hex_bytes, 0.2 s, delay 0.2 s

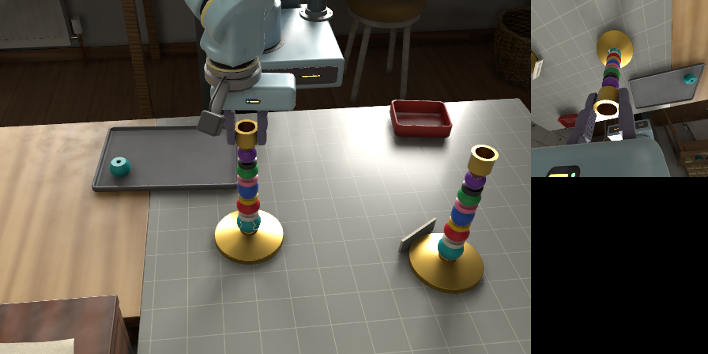R -38 446 579, 0 100 0, -100 0 2, 29. Camera 656, 0 67 74, 100 0 0

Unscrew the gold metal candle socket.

8497EC7FF8158062CBFFB
